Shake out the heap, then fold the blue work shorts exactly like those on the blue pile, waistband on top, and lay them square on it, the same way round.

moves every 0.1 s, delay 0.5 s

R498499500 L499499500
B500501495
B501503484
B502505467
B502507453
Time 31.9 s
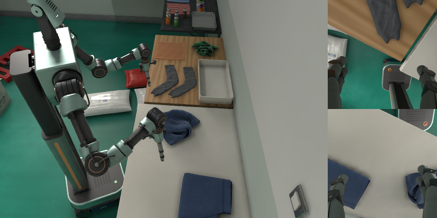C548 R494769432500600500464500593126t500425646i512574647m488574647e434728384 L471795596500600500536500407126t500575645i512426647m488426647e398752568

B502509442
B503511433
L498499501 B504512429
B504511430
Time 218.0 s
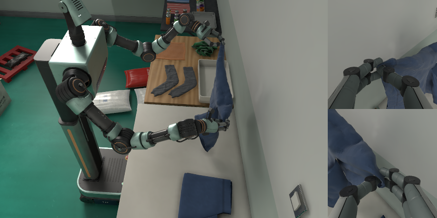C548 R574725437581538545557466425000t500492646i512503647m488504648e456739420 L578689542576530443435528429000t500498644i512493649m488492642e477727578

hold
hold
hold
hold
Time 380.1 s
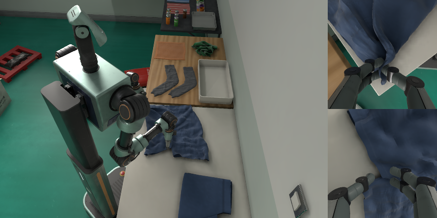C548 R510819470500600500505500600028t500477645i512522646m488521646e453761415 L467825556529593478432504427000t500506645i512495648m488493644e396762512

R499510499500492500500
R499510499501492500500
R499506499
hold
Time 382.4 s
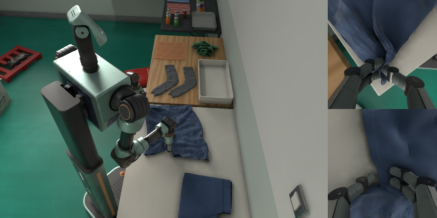C548 R510828470499600500481500598028t500477645i512522646m488522646e454761414 L467825556529593478432504427000t500506645i512495648m488493644e396762512

Rt500504500i500495500m500496500
Rt500504500i500495500m500496500
Rt500504500i500495500m500496500
R500501499t500504500i500495500m500496500
Rt500504500i500495500m500495500
Rt500504500i500494500m500495500
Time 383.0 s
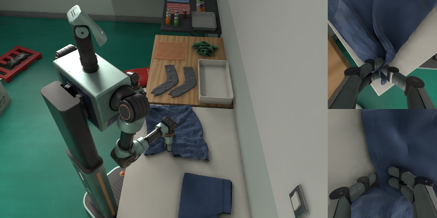C548 R510828470499600500481500598021t500480645i512518647m488519646e454761414 L467825556529593478432504427000t500506645i512495648m488493644e396762512

Rt500505500m500495500
R499501499t500505500i500494500m500495500
Rt500505500i500493499m500495500
Rt500505500i500494499m500495500
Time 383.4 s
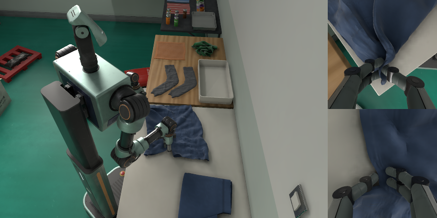C548 R510829470499600500481500598013t500484645i512514647m488515646e454761414 L467825556529593478432504427000t500506645i512495648m488493644e396762512

Rt500505500i500494500m500495500
Rt500506500m500495500
Rt500506500i500496500m500494500
Rt500505499i500497499m500497500
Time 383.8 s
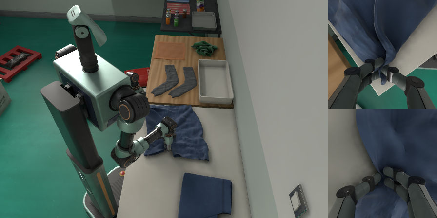C548 R510829470499600500481499598002t500490645i512509647m488509647e454761414 L467825556529593478432504427000t500506645i512495648m488493644e396762512

Rt500514493i500487494m500490495
Rt500525485i500477489m500482490
R500501499t500532478i500471484m500476485
Rt500529480m500478487
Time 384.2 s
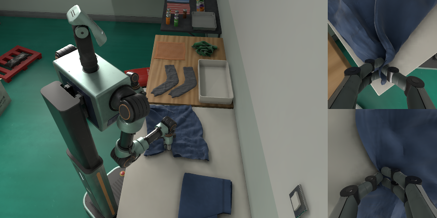C548 R509828470499600501481499598000t500493647i512506648m488505647e454761414 L467825556529593478432504427000t500506645i512495648m488493644e396762512

Rt500527481i500479487
R499500499i500479487
R499501499
hold
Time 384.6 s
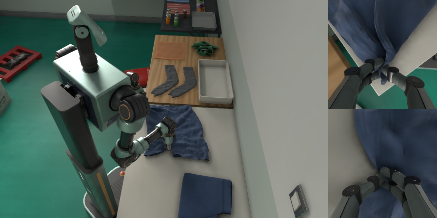C548 R509829470499600500481500598000t500498645i512501646m488501646e454761414 L467825556529593478432504427000t500506645i512495648m488493644e396762512

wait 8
R499495498
R498488497
R498482496500499500500
R498480495
R496479493500500499500m500481488
R495478492
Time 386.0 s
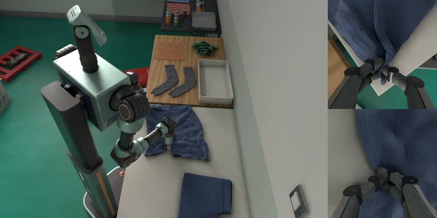C548 R510829470500600500481500598000t500499644i512499645m488499645e454761414 L467825556529593478432504427000t500506645i512495648m488493644e396762512

R495477491503500500500
R495477490505500500500
R494479488505500500500
R494480487505500500500
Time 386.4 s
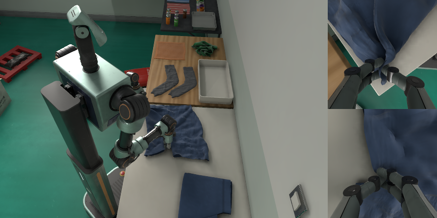C548 R509822468500600500480500598000t500499644i512498645m488498645e452760412 L467825556529593478432504427000t500506645i512495648m488493644e396762512

R494481488505500500500
R493483488505500500500
R493485489504500500500
R494487490503500500500
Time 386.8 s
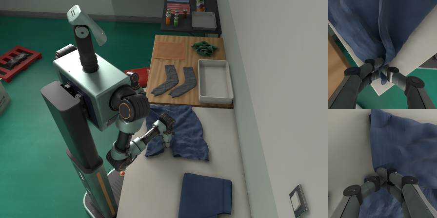C548 R507813465501600504480496598000t500499644i512498645m488498645e449759407 L467825556529593478432504427000t500506645i512495648m488493644e396762512

R496492493502500500500
hold
hold
hold
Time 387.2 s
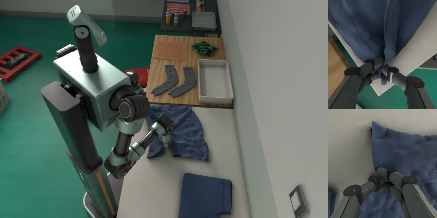C548 R505805460501599511480489597000t500499644i512498645m488498645e450756396 L467825556529593478432504427000t500506645i512495648m488493644e396762512

hold
hold
R500499499
hold
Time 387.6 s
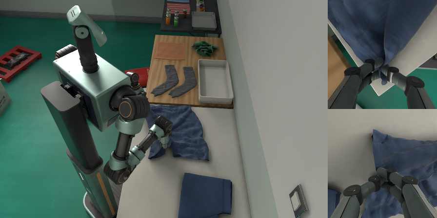C548 R503802457501599515480486597000t500499644i512498645m488498645e451754389 L468825556529593478432504427000t500506645i512495648m488493644e396762512

R501500500 L499499500501499500500 B500501498
R501500500500499500500 B500502497
R501499500 L498499500500499500500 B499503495
R502499500500498500500 B499504494
R503499501 L497499499500499500500 B499505493
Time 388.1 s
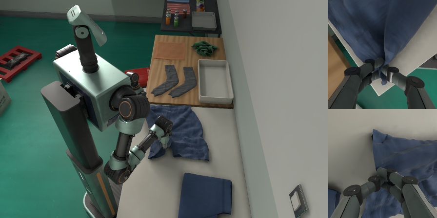C548 R503802457501599514480486597000t500499644i512498645m488498645e451754390 L468825556529593478432504427000t500506645i512495648m488493644e396762512

R503499501500498499500 L497499499500498500500 B499505493
R504499502 L498500500500498500500 B499506491
R504499502500498500500 L498499500500498500500 B499507490
R505499502500498500500 L497499500500498500500 B499508489
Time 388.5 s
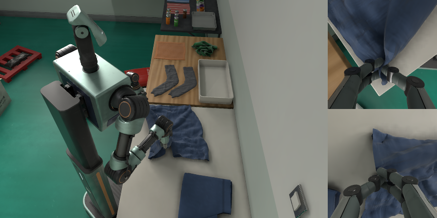C548 R503802458500599514480486597000t500499644i512498645m488498645e451754390 L468825556529593479432504427000t500506645i512495648m488493644e395762512

R505499502500497500500 L496499500500497500500 B498508488
R506499502500497500500 L496499500500497500500 B498508486
R507499502500497500500 L496499499500497500500 B498509485
R507499503500497500500 L497499499500497500500 B498510484
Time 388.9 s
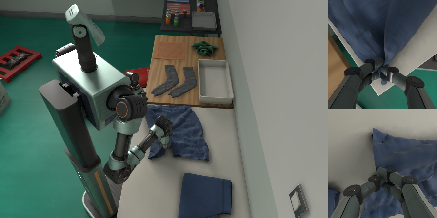C548 R503802458501599515480486597000t500499644i512498645m488498645e450755391 L468825556529593478432504427000t500506645i512495648m488493644e394762513

R507499504500497500500 L496500500500497500500 B498511484
R508499504500497500500 L496499500500497500500 B498512483
R509499504500496500500 L495499500500496500500 B498512482
R508499504500496500500 L495499500501496500500 B498512481
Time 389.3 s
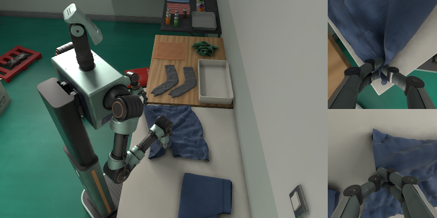C548 R503802458501599515480486597000t500499644i512498645m488498645e449756391 L467825556529593478433504426000t500506645i512495648m488493644e392763515

R509498504500496499500 L495499499501496500500 B498513480
R510499504500496499500 L496499499500496500500 B497514479
R510499505500496500500 L495500500500496500500 B497514478
R510499505500495500500 L494500500500496500500 B497514478
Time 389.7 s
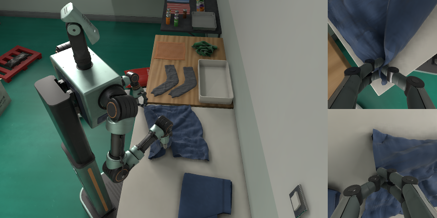C548 R503802458501599515480486597000t500499644i512498645m488498645e448758394 L468825556529593478432504427000t500506645i512495648m488493644e390763518

R510499505500495500500 L495499499500495500500 B497514478
R511499505500495500500 L496499500500495500500 B497515477
R511499505500496500500 L495499500500496500500 B498515477
R512499505500495500500 L494499499500496500500 B497516476
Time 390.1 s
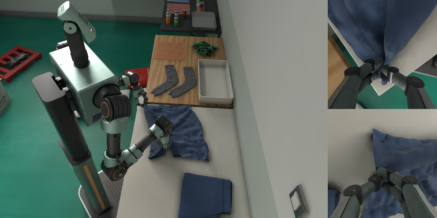C548 R504802458501599515480486597000t500499644i512498645m488498645e445759397 L468825556529593479432504426000t500506645i512495648m488493644e387763522

R511499506500495500500 L494499500500495500500 B497516475
R511498506500495499500 L495499500500495500500 B497516475
R511499505500495499500 L494500499500495500500 B497516475
R512499506500495500500 L495500499500495500500 B497516475
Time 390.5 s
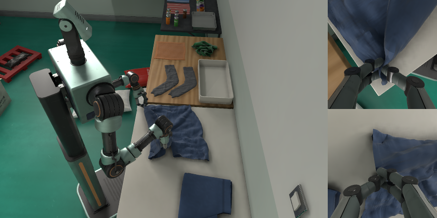C548 R503802457501599515480486597000t500499644i512498645m488498645e441760401 L468825556529593479433504426000t500506645i512495648m488493644e384763526

R512499506500495500500 L495499500500495499500 B497517475
R512499506500495500500 L495499500500495500500 B497517475
R512499506500495500500 L494499500500495500500 B497517475
R512498506500495500500 L494499499500495500500 B497516474
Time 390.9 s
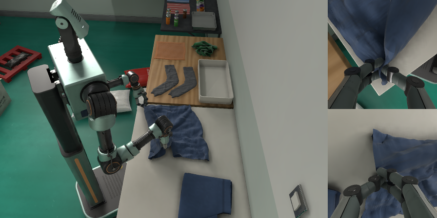C548 R503802457501599515480486597000t500499644i512498645m488498645e438761407 L468825556528593479432504427000t500506645i512495648m488493644e381763531

R512499505499495499500 L494499499500495500500 B497516475
R512499505499495499500 L495499499500495500500 B497516475
R511499506500495500500 L495499500500495500500 B497516475
R511498506500495500500 L494500500500495500500 B497516475
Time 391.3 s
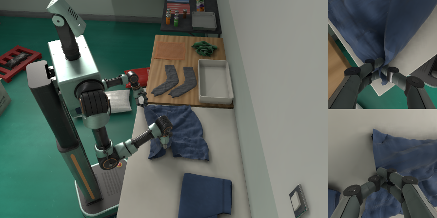C548 R503802457501599515480486597000t500499644i512498645m488498645e434762413 L468825556529593478432504427000t500506645i512495648m488493644e378763537

R511499505500495500500 L494500500500495500500 B497516476
R511499505500495500500 L495499500500495500500 B497516477
R511499505500496500500 L495499500500496500500 B497515477
R511499505500496500500 L495499499500496500500 B497515477
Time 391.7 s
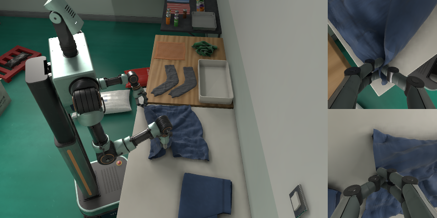C548 R503802457501599514480486597000t500499644i512498645m488498645e431762420 L468825556529593478432504427000t500506645i512495648m488493644e376763542

R510499505500496499500 L495499499500496500500 B498514478
R510499505500496499500 L495499500500496499500 B498514479
R510499504500496500500 L495499500500496499500 B497514479
R509499505500496500500 L495500500500496500500 B497513479
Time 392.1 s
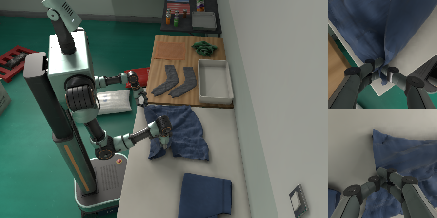C548 R503802457500599514480486597000t500499644i512498645m488498645e429762426 L468825556529593478432504427000t500506645i512495648m488493644e375763548

R508498505500496499500 L495499500500496500500 B498512481
R508499504500496500500 L496499500501496500500 B498512481
R509499503500496500500 L497499500500496500500 B498512482
R508499503500497500500 L496500500500497500500 B498511483
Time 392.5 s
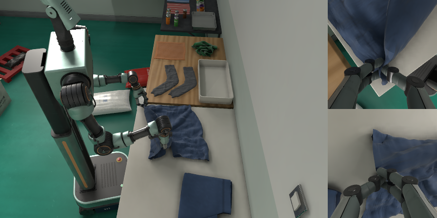C548 R503802457501599515481486597000t500499644i512498645m488498645e427761432 L468825556529593478432504427000t500506645i512495648m488493644e374762553

R507498503500497500500 L496500500500497500500 B498510485
R506499503500497500500 L496499500500497500500 B498509485
R506499503500497499500 L497499499500497500500 B498509486
R506499503500497499500 L497499499500498500500 B498508488
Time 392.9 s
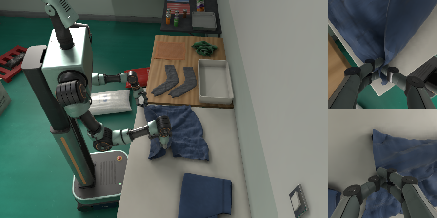C548 R503802457501599515481486597000t500499644i512498645m488498645e426760437 L468825556529593479432504427000t500506645i512495648m488493644e373762557

R505499502 L497499500500498500500 B498508489
R504499502499498500500 L497499500500498500500 B499507489
R504498502499498500500 L497499500500498500500 B499506490
R504498502500498500500 L498499500500498500500 B499505492
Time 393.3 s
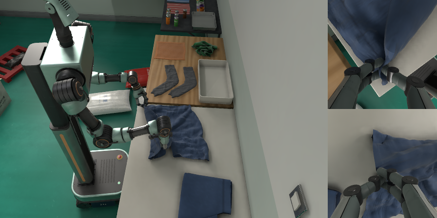C548 R503802457500599515481485597000t500499644i512498645m488498645e425759441 L468825556529593478432504427000t500506645i512495648m488493644e372762561

R503499501 L498499500 B499504493
R502499500 L498499500500499500500 B499504494
R501499500500499500500 B499503496
L498500500 B500502497
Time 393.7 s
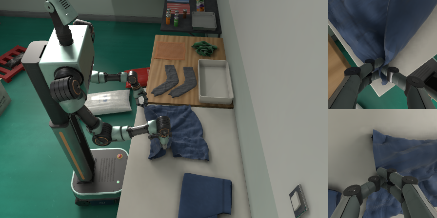C548 R503802457501599514481486597000t500499644i512498645m488498645e424758444 L468825555529593478432504427000t500506645i512495648m488493644e372761564

R500499501
hold
hold
hold
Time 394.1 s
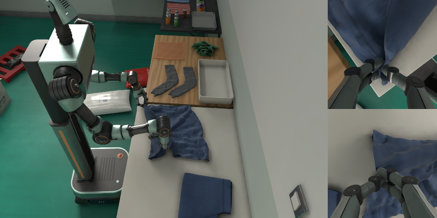C548 R503802457501599515481486597000t500499644i512498645m488498645e424758446 L468825555529593478432504427000t500506645i512495648m488493644e372761565

hold
hold
R497487501500500497500 L499497500
R495476502501501494500 L499495500
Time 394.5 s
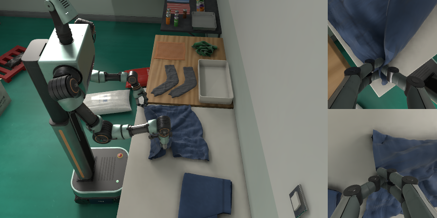C548 R503802457501599515481486597000t500499644i512498645m488498645e425758446 L468825555528593478431504427000t500506645i512495648m488493644e372761566

R492472502501501493500 L499494500
R491473502501501493500 L499493500
R490474502501501493500 L499493500
R489475501501501493500 L499494500
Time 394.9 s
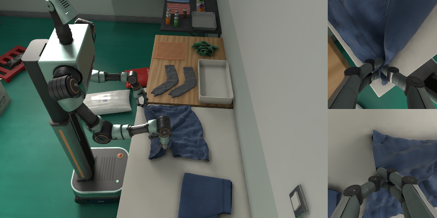C548 R503802457501599515481486597000t500499644i512498645m488498645e424758446 L468825555528593478431504427000t500506645i512495648m488493644e372761566

R488478501501501493500t500523483 L499495500
R487481502501501492500 L499495500
R485484502501501491500t500493503i500508503m500507503 L499494500
R483488501501501492500 L499495500
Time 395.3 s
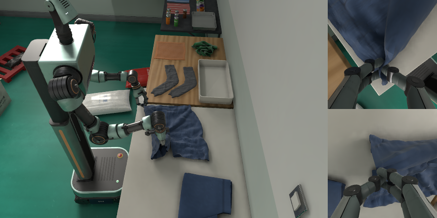C548 R501791458510598516481486597000t500501643i512497645m488497644e420759446 L468823555528593478431504427000t500506645i512495648m488493644e372761566

R481493500501501493500i500507502 L499496500
R479498499501501495500 L500496500
R475502497501500497500t500494502i500505502m500505502 L500496500
R471504495501500498500
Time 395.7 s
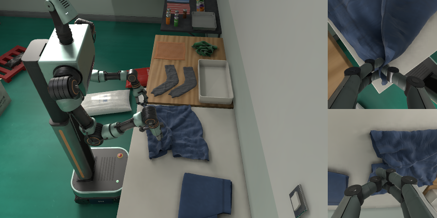C548 R496782458522596517481487597000t500502643i512496644m488497644e413761445 L468821555528593478431504427000t500506645i512495648m488493644e372761566

R467506492501500498500i500506502m500506502 L499497500
R466507490501500498500t500494502
R466508491501500498500t500493501 L499497500
R468509493501500498500 L499498500
